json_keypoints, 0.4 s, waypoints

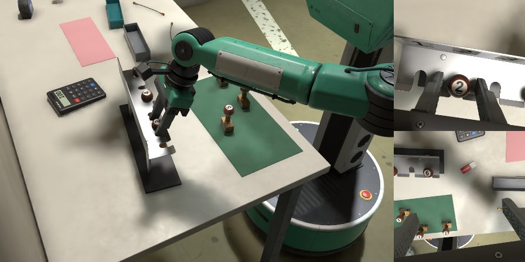R 650 -241 363, 0 0 -100, 0 -100 0, 110. L 722 48 143, 40 -9 -91, -22 -97 0, 42. Camera 996 647 802, -37 -58 -72, -86 52 2
{"right": {"points": [650.3, -240.8, 483.5, 650.2, -175.7, 363.6, 650.0, -305.7, 363.4]}, "left": {"points": [674.0, 58.7, 252.4, 714.7, 17.9, 142.6, 728.6, 78.6, 142.9]}}

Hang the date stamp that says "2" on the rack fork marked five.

{"right": {"points": [650.3, -240.7, 483.4, 650.3, -175.6, 363.5, 650.1, -305.6, 363.4]}, "left": {"points": [674.1, 59.2, 251.9, 719.4, 37.9, 142.2, 724.3, 59.6, 142.3]}}
